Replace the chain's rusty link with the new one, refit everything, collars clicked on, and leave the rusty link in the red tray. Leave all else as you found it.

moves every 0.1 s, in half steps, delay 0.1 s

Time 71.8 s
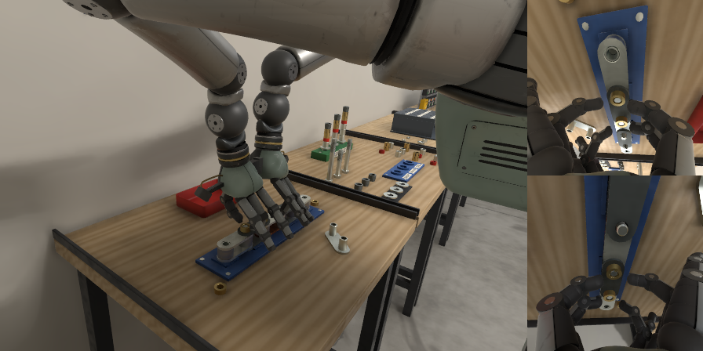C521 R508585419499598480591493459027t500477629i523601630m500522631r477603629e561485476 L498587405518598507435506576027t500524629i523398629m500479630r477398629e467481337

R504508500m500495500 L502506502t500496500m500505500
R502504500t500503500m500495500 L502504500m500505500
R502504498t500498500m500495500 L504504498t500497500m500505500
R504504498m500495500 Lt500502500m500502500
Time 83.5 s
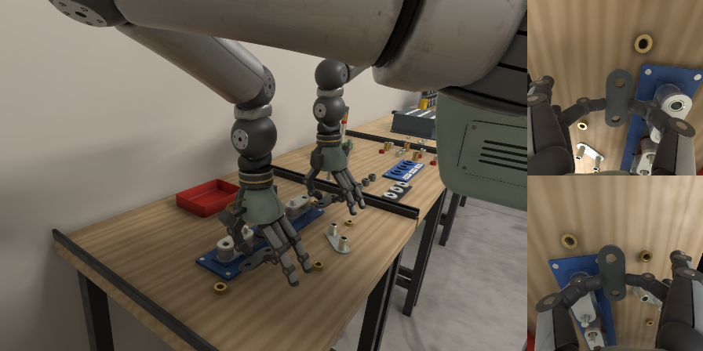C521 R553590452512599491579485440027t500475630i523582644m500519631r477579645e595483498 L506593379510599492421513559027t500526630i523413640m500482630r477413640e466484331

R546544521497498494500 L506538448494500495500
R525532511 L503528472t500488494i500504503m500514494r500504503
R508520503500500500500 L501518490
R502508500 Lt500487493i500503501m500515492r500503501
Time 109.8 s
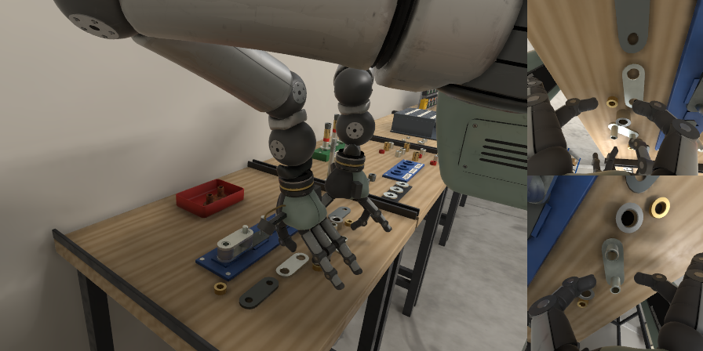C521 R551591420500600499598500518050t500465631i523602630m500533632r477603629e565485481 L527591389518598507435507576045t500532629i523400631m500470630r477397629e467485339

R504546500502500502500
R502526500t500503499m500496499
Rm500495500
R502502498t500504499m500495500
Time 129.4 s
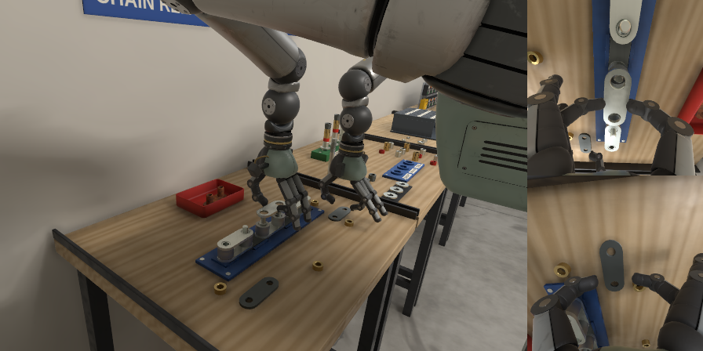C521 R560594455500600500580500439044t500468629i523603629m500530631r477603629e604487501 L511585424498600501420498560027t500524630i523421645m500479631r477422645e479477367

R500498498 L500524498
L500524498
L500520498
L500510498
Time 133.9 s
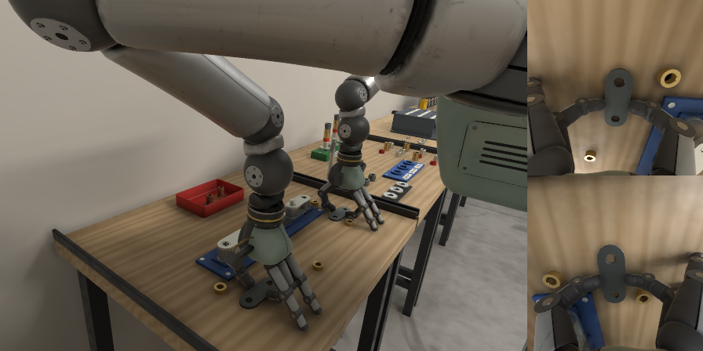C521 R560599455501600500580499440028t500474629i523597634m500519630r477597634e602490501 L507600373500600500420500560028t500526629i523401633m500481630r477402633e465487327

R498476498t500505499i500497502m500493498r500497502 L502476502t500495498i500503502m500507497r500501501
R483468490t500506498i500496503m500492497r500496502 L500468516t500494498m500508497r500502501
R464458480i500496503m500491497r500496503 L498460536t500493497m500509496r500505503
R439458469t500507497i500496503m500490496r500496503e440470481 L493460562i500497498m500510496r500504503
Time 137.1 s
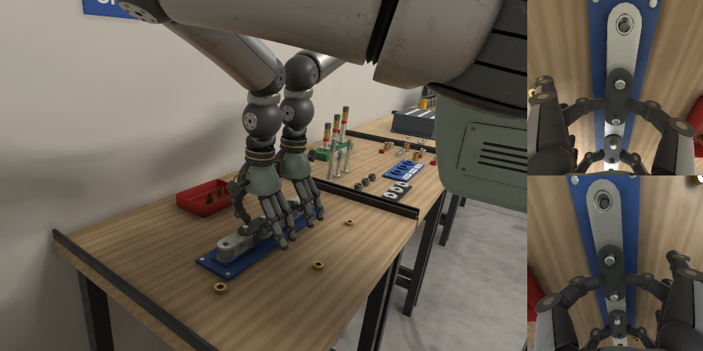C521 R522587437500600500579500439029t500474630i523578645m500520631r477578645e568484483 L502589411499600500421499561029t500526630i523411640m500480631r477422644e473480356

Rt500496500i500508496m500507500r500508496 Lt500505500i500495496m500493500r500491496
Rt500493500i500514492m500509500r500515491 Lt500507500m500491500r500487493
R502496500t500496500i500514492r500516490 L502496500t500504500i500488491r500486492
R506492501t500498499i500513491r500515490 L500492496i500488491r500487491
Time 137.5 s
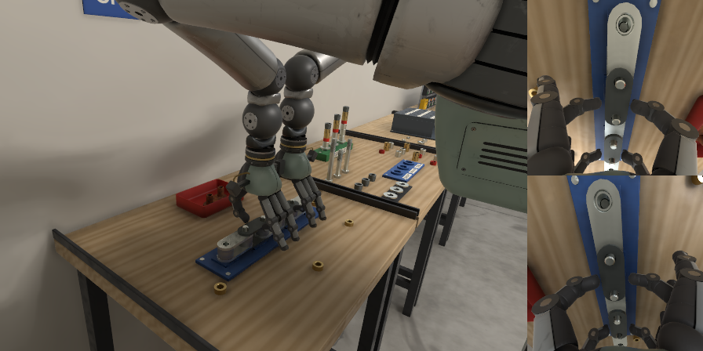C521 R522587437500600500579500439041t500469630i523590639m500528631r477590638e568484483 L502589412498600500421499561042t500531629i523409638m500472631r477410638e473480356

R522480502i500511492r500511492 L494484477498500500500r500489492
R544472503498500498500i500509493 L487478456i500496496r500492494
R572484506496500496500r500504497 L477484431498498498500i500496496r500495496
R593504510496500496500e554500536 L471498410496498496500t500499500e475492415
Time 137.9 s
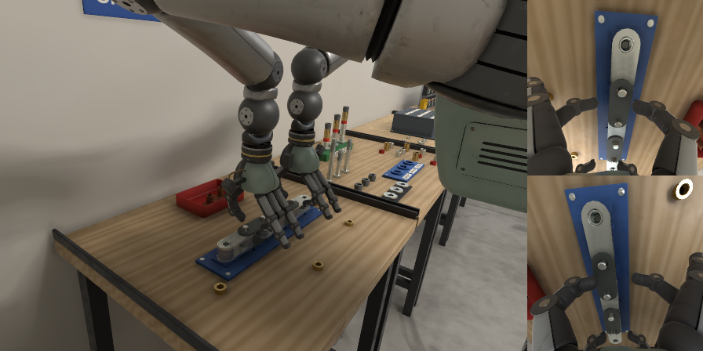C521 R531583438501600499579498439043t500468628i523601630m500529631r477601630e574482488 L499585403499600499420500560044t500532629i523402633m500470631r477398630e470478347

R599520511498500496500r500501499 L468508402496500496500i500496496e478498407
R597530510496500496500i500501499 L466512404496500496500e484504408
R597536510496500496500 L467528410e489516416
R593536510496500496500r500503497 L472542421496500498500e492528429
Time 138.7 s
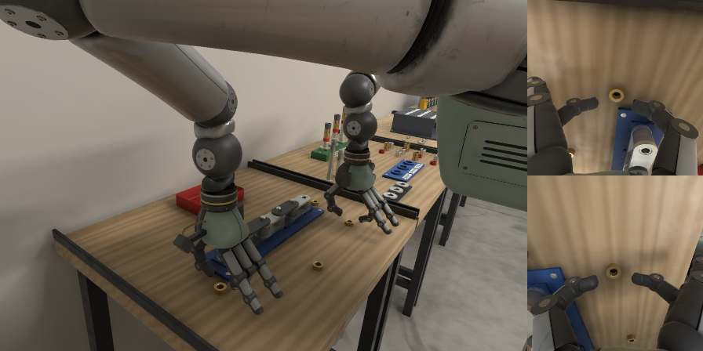C521 R563596442505600495579493440043t500468629i523602629m500529631r477600631e594490498 L489597373504600495420506560043t500531629i523401633m500470631r477397629e465487317

Li500496496
hold
Li500496496
hold
L502498500
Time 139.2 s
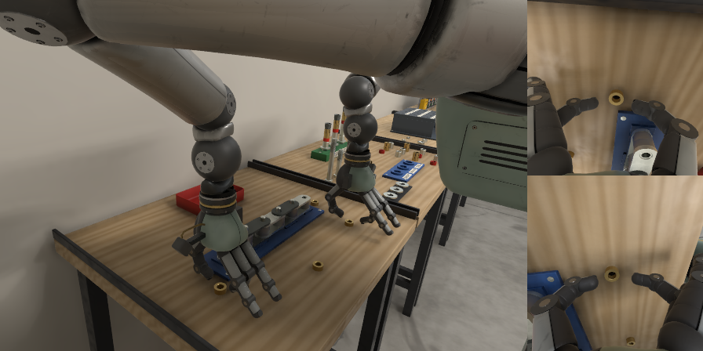C521 R563596442506600495579493440043t500468629i523602629m500529631r477600631e594490498 L489597373504600495420506560043t500531629i523402633m500470631r477397629e465487317

hold
Li500496496
L502498500
hold
Li500494494
R502506500t500505500m500496499r500502498 L502506498500500498500t500495500i500495496m500504500
R502516500500498500500t500506500m500494499 L502518496502498498500t500494500m500506500
R500518500 L503520494
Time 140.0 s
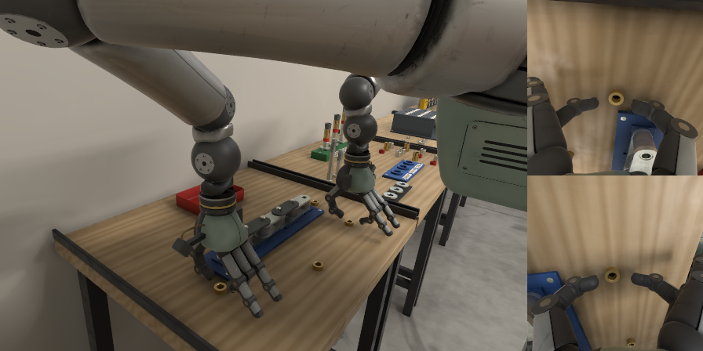C521 R563598442506600495580493440038t500471629i523602629m500527631r477600632e594491498 L489599373505600496420506560038t500528629i523399631m500473631r477397629e465488317

Rt500504500m500495500 Lt500496499m500506499
R502502498t500503500m500495500r500503497 L502500498500500500500m500506499
Rm500495500 Lt500498500m500505500
Rt500503500m500495500 Lt500497500m500505500
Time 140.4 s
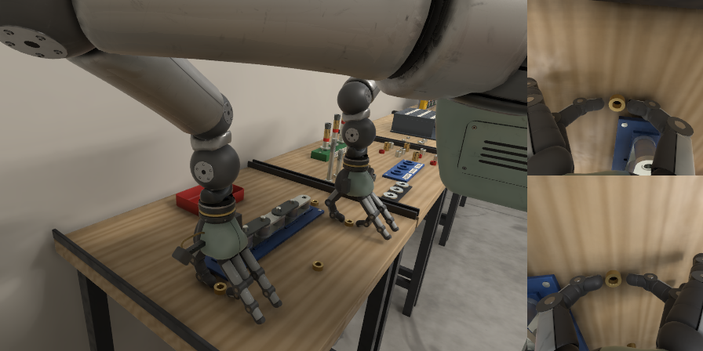C521 R563599442506600495580493440028t500475629i523602629m500521630r477599632e594492498 L489600372505600496420506559027t500525629i523397629m500480630r477397629e465489317

Rt500503500m500495500 Lt500497500m500505500
Rt500504500m500495500 Lt500496500m500505500
Rt500504500m500495500 Lt500496500m500505500
Rt500504500m500495500 Lt500496499m500505500
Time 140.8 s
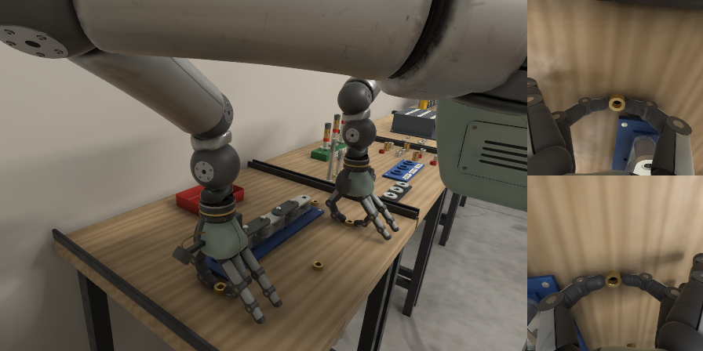C521 R563599442506600495580493440019t500478629i523602629m500515630r477599632e594492498 L489600372505600496420506559019t500521630i523397629m500485631r477397629e465489317

Rt500500499m500499500 Lt500497498m500506497
Rt500507495i500497502m500488492r500502498 Lt500489493i500503502m500518488r500503502
Rt500515490i500494505m500476482r500499501 Lt500482488i500506505m500528478r500506505
Rt500521486i500494505m500470475r500496503 Lt500480486i500506505m500530475r500508506
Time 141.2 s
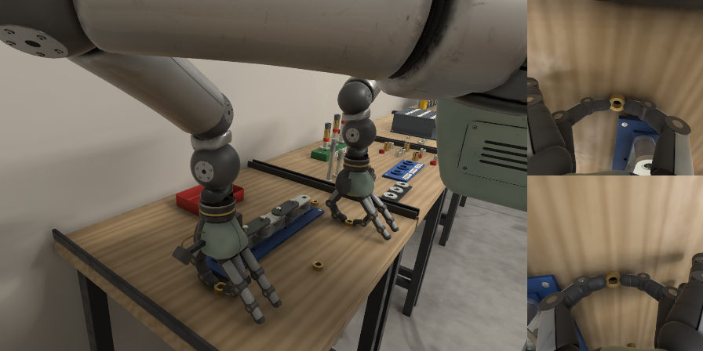C521 R563599442506600495580493440016t500480628i523600631m500513629r477598633e594492498 L489600372505600496420506559015t500520629i523400632m500487630r477402633e465489317

Rt500520487i500494505m500471477r500495504 Lt500478485i500506505m500531475r500506505
R502494498t500522486i500494505m500469477r500494504 L502494498i500506505m500532475r500504503
R500486498i500493505r500494504 L502488498i500507505r500502501
R492476497i500493504m500469475r500495503 L505476507t500478485i500507505m500532474r500502501
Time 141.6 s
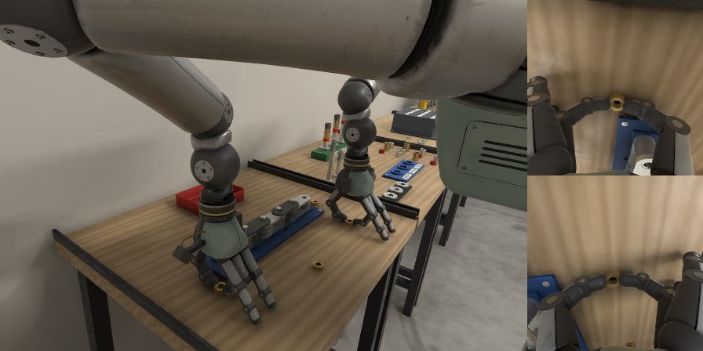C521 R563598442506600495580493440015t500480629i523592637m500513630r477591638e594491498 L489599372505600496420506559015t500519629i523407637m500487631r477410639e465488317

R477466493t500522485i500493504r500494504 L508462517
R455462489i500493504r500494504 L512454537i500504503r500504502
R431464483i500493504r500495503 L518454558
R418468479i500493504r500498501 L522456573i500501500m500532473r500505503
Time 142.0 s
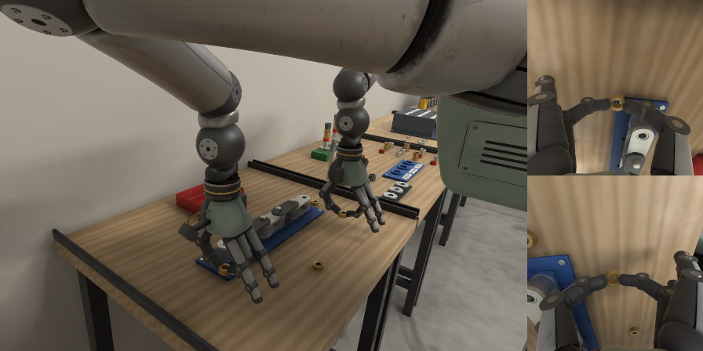C521 R554590439506600496580493440015t500480629i523584642m500513631r477585642e587487495 L492591380505600496420506559015t500519629i523413641m500487631r477414641e465484323

R412468479 L524456579i500499499r500505503e511472584
R414468479i500496502r500499500 L526460579
R416468479e442476460 L526462579
R416468477r500498501 L525472569
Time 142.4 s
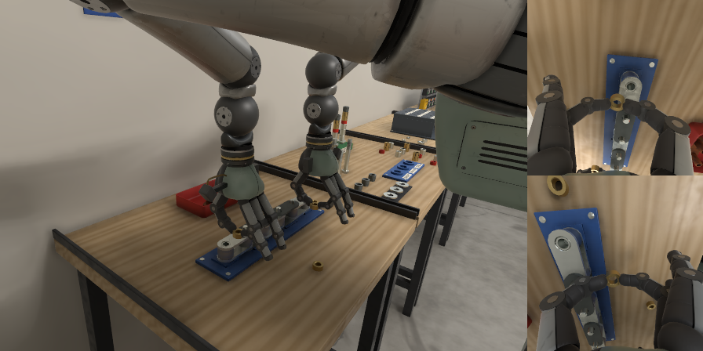C521 R534584435506600495580492440015t500480629i523579645m500513631r477583643e574482487 L496582398505600496420506559015t500519629i523416643m500487631r477418644e468478340

R414468477r500496502 L517488548
R426476480 L509500527
R447490486
R471500491
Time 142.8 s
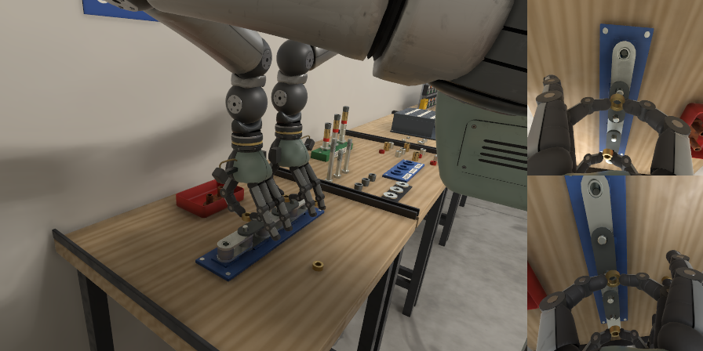C521 R518579431506600495580492440015t500480629i523578645m500513631r477580645e564479479 L498581405505600496420506559015t500519629i523416643m500487631r477419644e470478347

R490502495
L504498500
hold
hold
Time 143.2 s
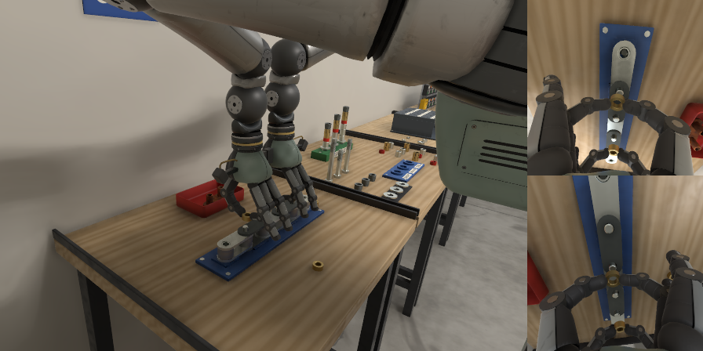C521 R517580431506600495580492440015t500480629i523578645m500513631r477579645e563480478 L499581405505600496420506559015t500519629i523416643m500487631r477419644e470478347

hold
R502498500
R504498500 L500500496
hold
hold
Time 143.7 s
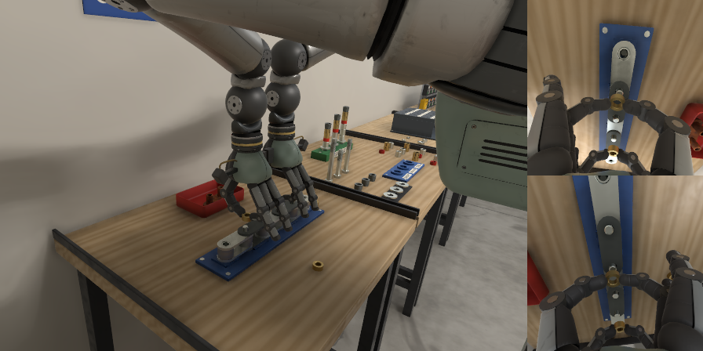C521 R517580431506600495580493440015t500480629i523578645m500513631r477579645e563480478 L498581405505600496420506559015t500519629i523416643m500487631r477419644e470478346

R502500500
hold
L502500500498500500500
R502510498498500498500 L500510502496500498500
R504524498497500494500 L498520502496500498500
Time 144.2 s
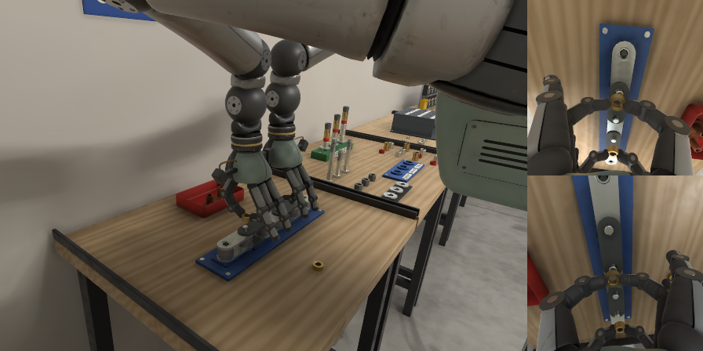C521 R517581431506600495580492440015t500480629i523578645m500513631r477579645e563481478 L498582405506600495420507559015t500519629i523416643m500487631r477419644e470479347

R504524500 L498522502
R502518500 L500518500
R502512498 L502512498
R502510498 L504510498
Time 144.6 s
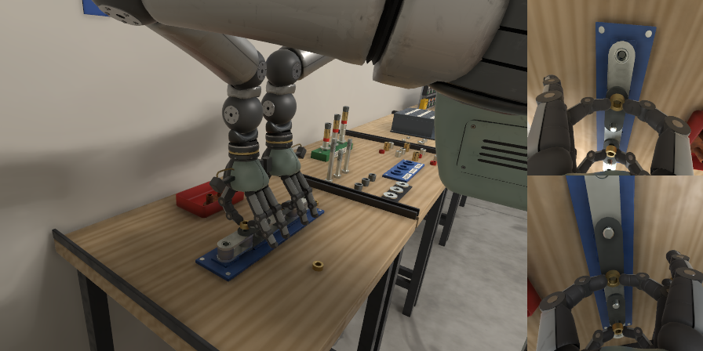C521 R517585431509599494579489440015t500480629i523578645m500513631r477579645e562484478 L498586405506600494420508559015t500519629i523416643m500487631r477419644e470482349

R504514498 L504514498
R504520496 L504520498
R506530497 L506526499
R506534497 L506530497
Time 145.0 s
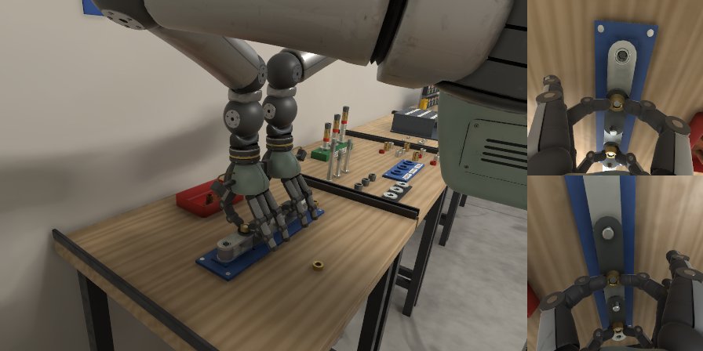C521 R517586431508600494579490440015t500480628i523578645m500513629r477579645e562485478 L498588405505600495420507559015t500520628i523416643m500487629r477419644e470483349

R504522498 L504518498m500532476
R502504500m500469478r500499500 L502502500
R502498500 L502496500
R502494500 L502490500
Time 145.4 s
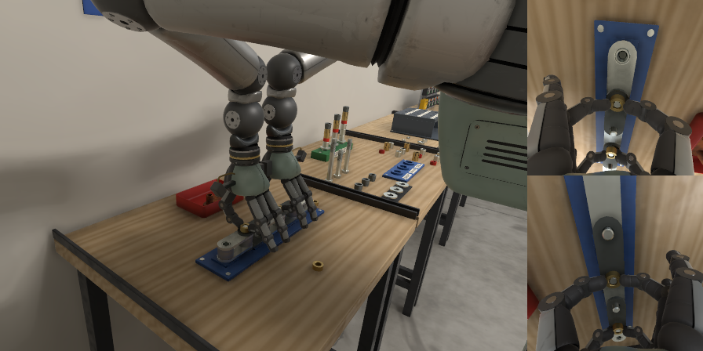C521 R517586431508599494579490440015t500481628i523578645m500513629r477578645e562485478 L498588405506600494420508559015t500519629i523416643m500487630r477419644e470483349

R504492500m500468475r500499500
Lm500532473
hold
hold
R502498498t500512493m500481488 Lt500488493i500498499m500519488
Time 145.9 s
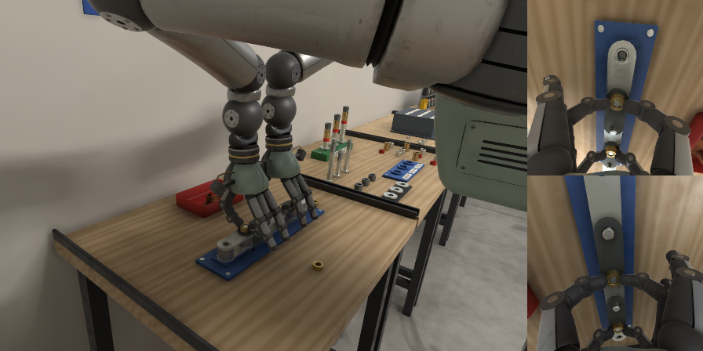C521 R517586431509599494579489440015t500481629i523578645m500513631r477577645e562484478 L498587406506600494420509559015t500519629i523416643m500487631r477419644e470483349

Rt500500499m500499500 L502496498t500500499i500499500m500501500
Rt500499500m500501500 Lt500501500m500499500
hold
Rt500499500m500501500 Lt500501500i500501500m500499500
Rm500501500 Li500499500m500499500r500499499
Rt500495499i500502499m500505499r500502499 Lt500504499i500497498m500494499r500495497
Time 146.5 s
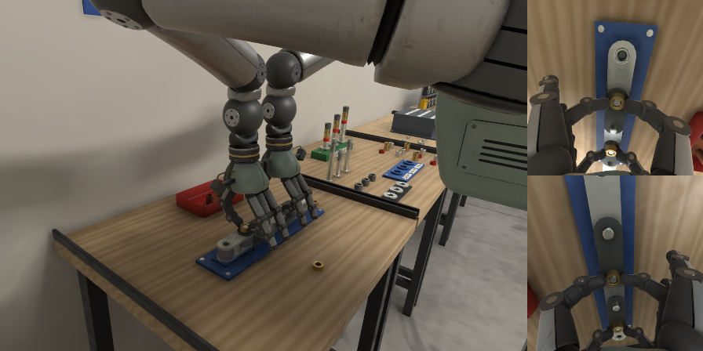C521 R517586431509599494579489440019t500478629i523578645m500515631r477577645e562484478 L498587406506600494420508559019t500521630i523416643m500485632r477419644e470482349

Rt500492500i500513493m500510500r500512494 Lt500507500i500489493m500490499r500488492
R502492500t500491500i500518489m500512500r500514492 L502496500t500509500i500486490m500489499r500487491
R504484502t500496500i500518488m500508500r500517490 L504488498t500505500i500487490m500493500r500487491
R514480516t500499500i500512491m500503500r500515490e515482512 L519474494t500502500i500492493r500490493
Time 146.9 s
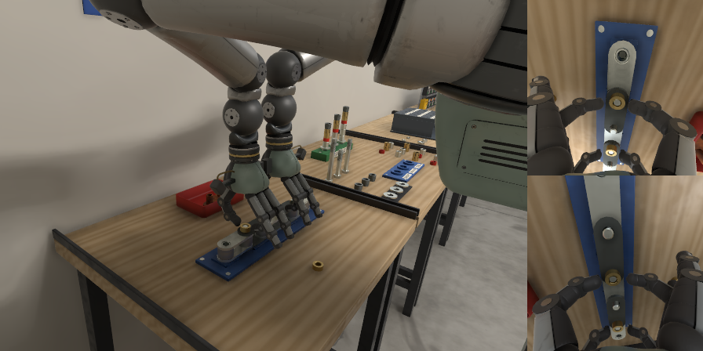C521 R517584431509599494579489440037t500471629i523594636m500526631r477591638e562483478 L498586406506600494420508559036t500528629i523404635m500475631r477406635e470482348

R527482531t500501500i500508494r500511492 L538468486i500493494r500493495
R541492551r500506495 L565486479t500499500i500493494r500496497e507490513
R553506568502500502500i500502498 L587512473500502500500i500496496r500498498
R556514574i500501499r500503497 L596530470i500498498
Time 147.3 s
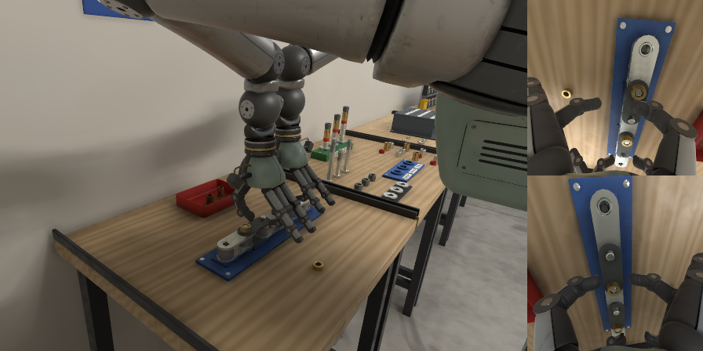C521 R525583441508600494579490440036t500472629i523602630m500526631r477600631e572481486 L510584401506600494420508560036t500528629i523398630m500474631r477398630e471480350

R556516574502500502500 L594538468500500502500
R555518572i500503497 L592540468r500497497
R553520570 L588540469r500497497
R553530568502500500500e563508531 L565540477
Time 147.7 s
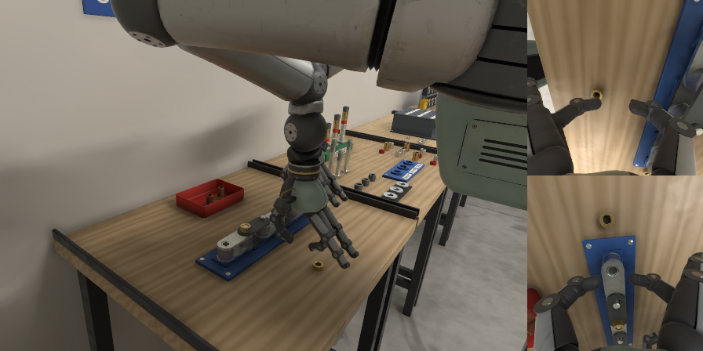C521 R537587457507600495580491440036t500472629i523601631m500526631r477601631e587483495 L530592395505600494420507560036t500528629i523398629m500474631r477400631e474489360

R550538564e552514522 L540538484
R535536546502500500500e535518514 L517522492
R521530526e519518508
R509516509e504508502 L500500498502502500500r500496497
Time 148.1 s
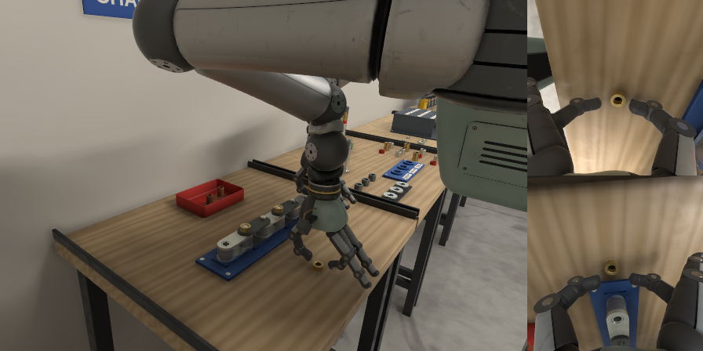C521 R545595468506600495580492440036t500472629i523600631m500526631r477601631e596486499 L535598393505600494420507560036t500528629i523398629m500474631r477400631e476494364

hold
R500498498 Lr500498498
hold
R502500498t500502500i500502498m500498500r500502498 L500500498t500498500m500502500
R500510496502500502500t500505500m500495500 L500510498500498500500t500495500m500505500
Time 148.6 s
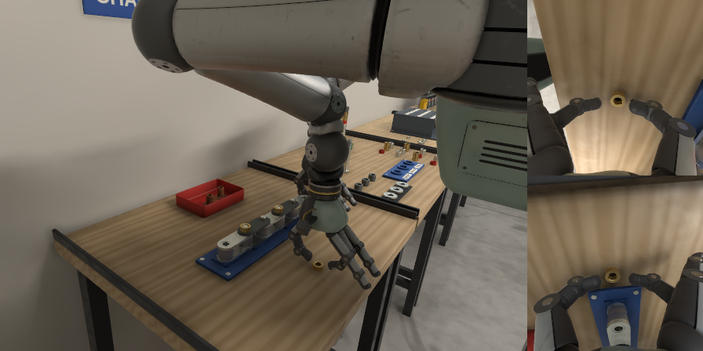C521 R545596469506600496580492440036t500472629i523600631m500526631r477600631e597486499 L535598393505600495421507560036t500528629i523398629m500474631r477397629e476494364

R499518494m500495500 L500518500m500505500
R499514494t500504500m500495500 L502514500t500496500m500505500
Rt500503500i500503497m500495500 Lt500497500m500505500
Rm500495500 Lm500505500
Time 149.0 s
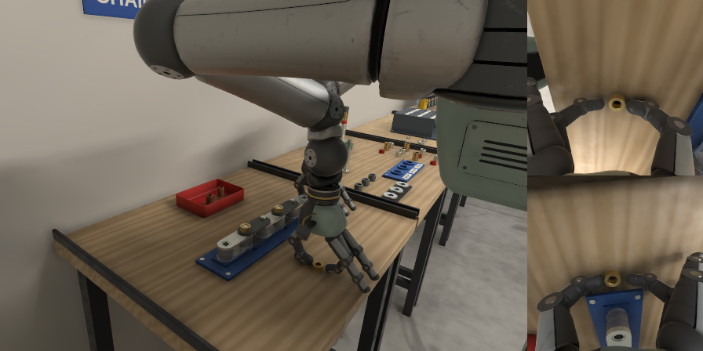C521 R545599468506600496580493440026t500476629i523599632m500520631r477600632e596488499 L535601394505600495420507560026t500523629i523398629m500480631r477397629e476496364

Rt500503500m500495500 Lt500497500m500505500
Rt500504500m500495500 Lt500497500m500505500
Rt500504500m500495500 Lt500496500m500505500
Rt500500499m500499499 Lt500497498m500506497r500501501
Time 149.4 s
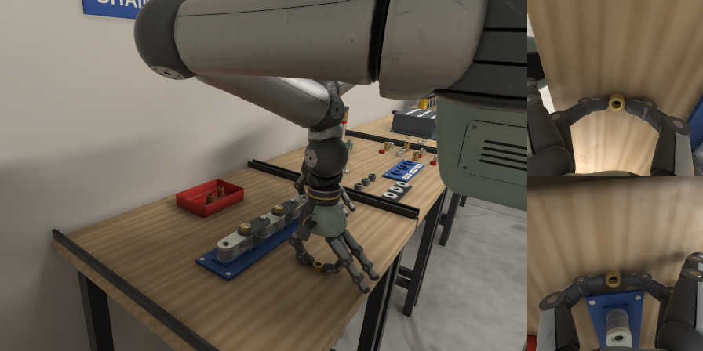C521 R545599468505600496580493440018t500479630i523599632m500515631r477600632e596488499 L535601394504600495420507560019t500521629i523398629m500485631r477397629e476496364

Rt500507495i500502498m500487492r500501499 Lt500489494i500505504m500518488r500505504
Rt500515490i500499501m500476482r500498501 Lt500482488i500506505m500528477r500506505
Rt500521486i500496503m500470475r500495504 Lt500480486i500506505m500530475r500506505
Ri500495504m500471477r500494504 Lt500478486i500506505m500531475r500506505
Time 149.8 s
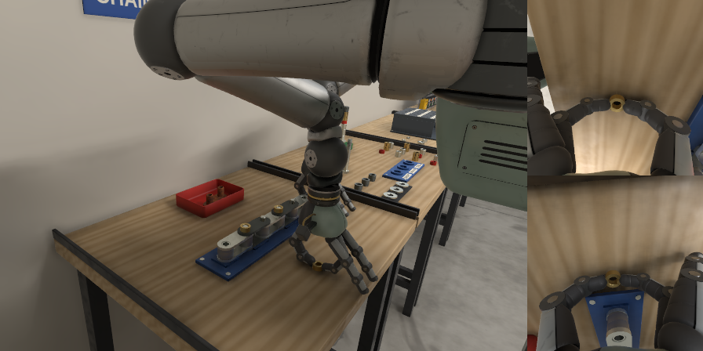C521 R545599468505600496580493440015t500480628i523597634m500513629r477597634e596488499 L535601394505600495420507560015t500519628i523402633m500487630r477402633e476496364

Rt500522486i500494504m500469476r500496503 L500496498i500506505r500506505
R500490498i500494504r500498502 L500490498i500507505m500532475r500507505
R498480496i500495503r500499500 L498482500t500479486i500507504r500507504e496484496
R495466489i500494504 L489470507e493468493
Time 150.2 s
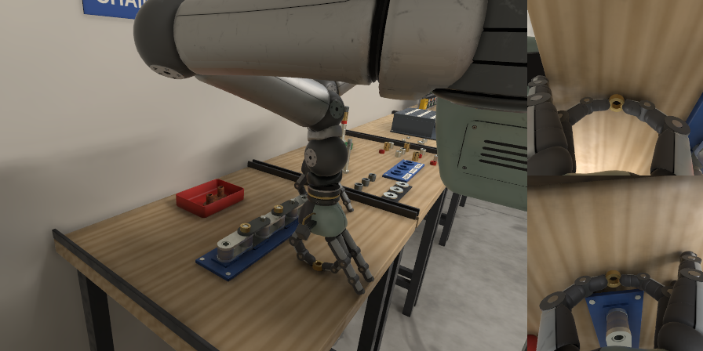C521 R545598468505600496580493440015t500481629i523590639m500514630r477590640e596487499 L535599394505600495420507560015t500519629i523409639m500486630r477409639e476495364

R488456479i500494504m500468474r500498501 L476460520i500505503m500532474r500505503
R474448461i500495503r500494503 L456456536i500507504r500507504
R462444446 L441456548
R454452437i500499500r500494503 L432460553
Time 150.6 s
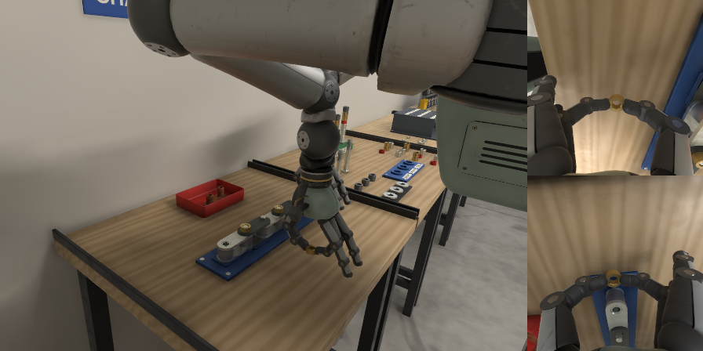C521 R541588462505600496580494440015t500481629i523584643m500513630r477585642e591482496 L528591400504600495420507560015t500519629i523417643m500486630r477416643e474486361

R453462433i500499500r500495503 L432460553
R451466430i500498501r500495502e435482465 L432458555502500500500i500502501r500502501
R455470435i500497501e440482463 L438460554
R465484448e453494471 L451476541
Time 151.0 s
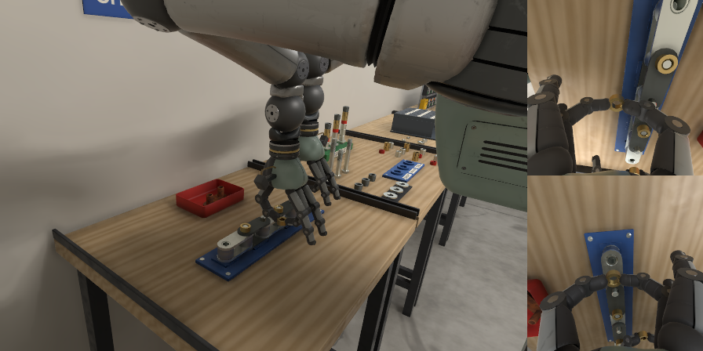C521 R530580448506600497580494440015t500481629i523582643m500513630r477579645e578478489 L513582412505600495420507560015t500519629i523420644m500486630r477420644e474480359

R480498466498500500500i500497501e470504481 L469494527
R490502483 L484500514
hold
hold
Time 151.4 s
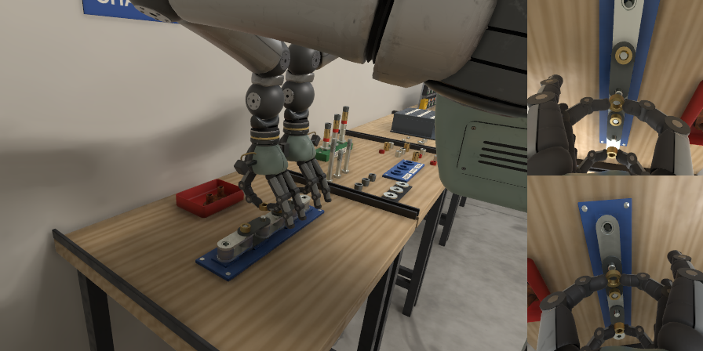C521 R526579442506600496580493440015t500481629i523579644m500513630r477578645e573478486 L507581418505600495420507560015t500519629i523420645m500486630r477420645e475479360

hold
R504514500 L500512498502500502500
R506526503 L500526498502500504500
R504526502502500500500 L500526498
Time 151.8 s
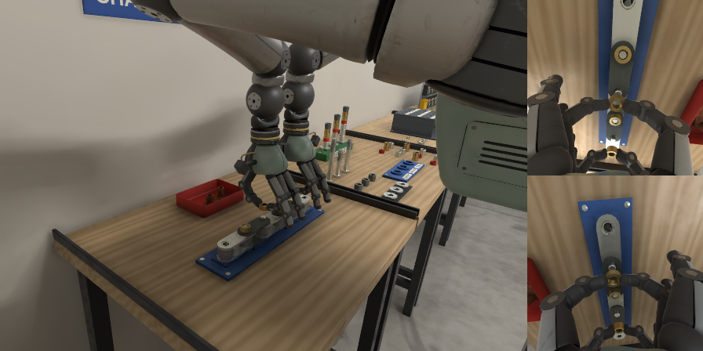C521 R526582442506600496580493440015t500481629i523579644m500513630r477578645e573480487 L507583417504600496420505560015t500519629i523420645m500486630r477420645e475481361

R502518500 L502518498
R502514498 L502512498
R502512498 L502512498
R504514496 L502516496
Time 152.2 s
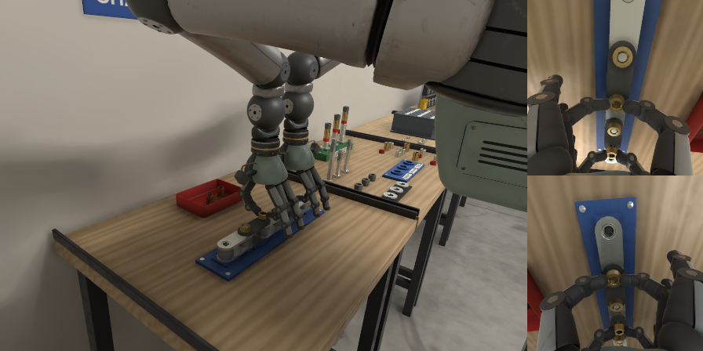C521 R526586443506600497580494440015t500481629i523579644m500513630r477578645e573482486 L507587418503600496420505560015t500519629i523420645m500486630r477420645e475483361

R504518496 L505520494e500508504
R507526495 L505524494
R507532495 L505528494500500500500
R504518496 L503516494
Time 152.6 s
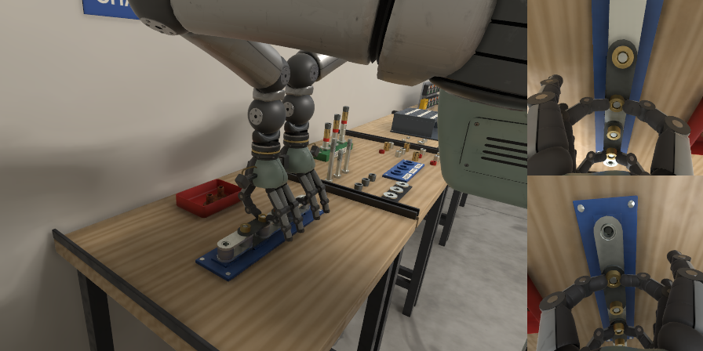C521 R526587443504600497580495440015t500480628i523579644m500513629r477578645e572483487 L507589418502600497420503560016t500519628i523420645m500486629r477420645e475484362

R502504500498500498500i500498501m500469478 L500502496
R502496500 L500494496
R502492500 L500488496
R502492500m500469475
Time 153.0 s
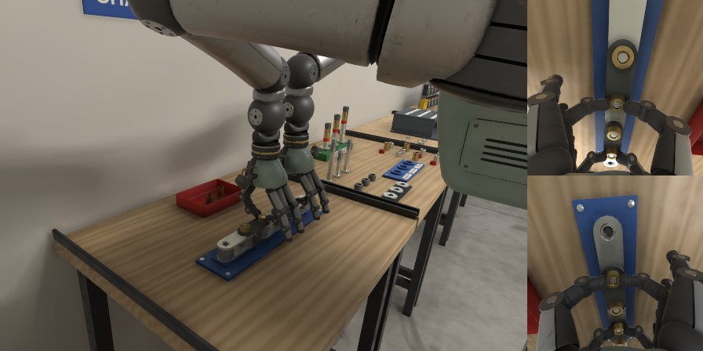C521 R526587443505600496580493440015t500481628i523578645m500513630r477578645e573483487 L507588418503600496420504560015t500519628i523420645m500487630r477420645e475483362

hold
hold
Rt500512494m500481489 Lt500488493m500519488
R504496498t500500499m500499500 L500494498t500500499m500501500
Rt500499500m500501500 Lt500501500m500499500
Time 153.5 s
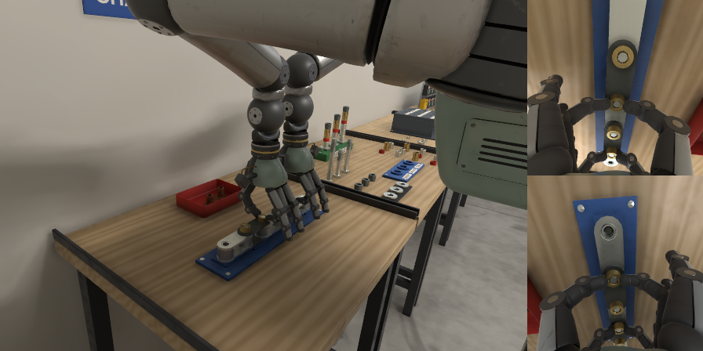C521 R526586443506600496580493440015t500481629i523577645m500513630r477578645e573482487 L507588418503600496420504560015t500519629i523420645m500487631r477420645e475483362

R502498498
Rt500500499 Lt500501499m500500499
Rt500500499m500501499 Lm500500499
Rt500496499i500502499m500505499r500502499 Lt500505499i500499499m500496499r500499499
R502494498t500492499i500513493m500510499r500512494 L502496498t500507500i500488493m500490499r500488493
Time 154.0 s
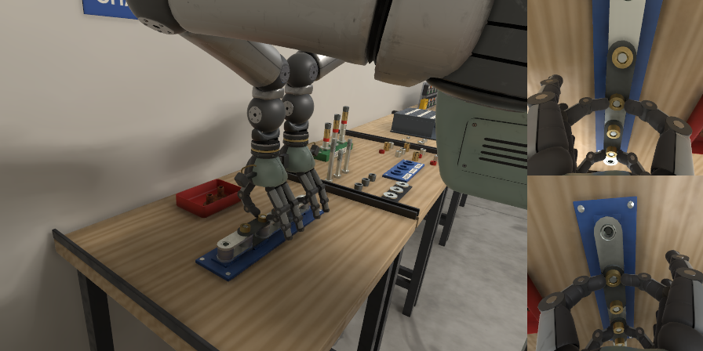C521 R526586443506600496580493440019t500478629i523577645m500515630r477578645e573482487 L506587417503600496420504560020t500521629i523420645m500484631r477420645e475483361

R502478498t500489500i500517491m500512500r500517491 L502480498t500509500i500486492m500488499r500484490
R504458498t500490500i500516490m500512500r500514492 L503460494t500510502i500486492m500488500r500485490
R523440494502500502500t500493501i500512491m500509501r500512491 L503442476i500488491m500491500r500488491
R543428489i500508493r500508494e533440508 L503436454502500502500r500491493e493442457
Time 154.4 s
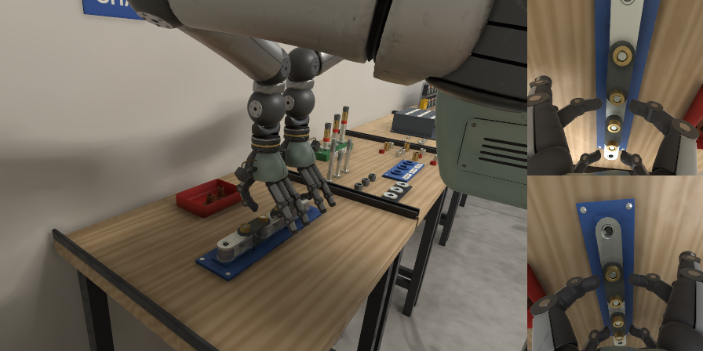C521 R527580443505600497580494440042t500468629i523595636m500528630r477594636e576478488 L507582417503600496420504560041t500531629i523405636m500472631r477405635e474478358

R566438483504500504500i500509492r500507494e542432506 L503448430t500502500e492436443
R579454480503500506500i500508493e547452511 L503464414502500502500t500501499e485458430
R568468485504500504500 L502472408502500502500t500500499e482476422
R547478489502500502500t500501500 L499476413502500502500
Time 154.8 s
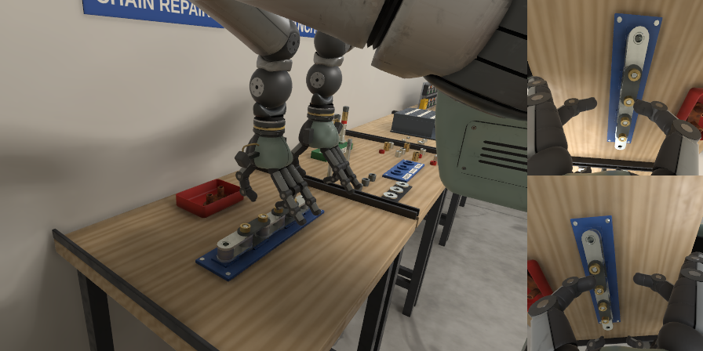C521 R541568440501600499580499440049t500466629i523600632m500532631r477601630e585466490 L507571401501600499420501560048t500534629i523403634m500468631r477398630e471468343

R525488495r500501499 L499482430502500502500
L502486448
L501492474
hold
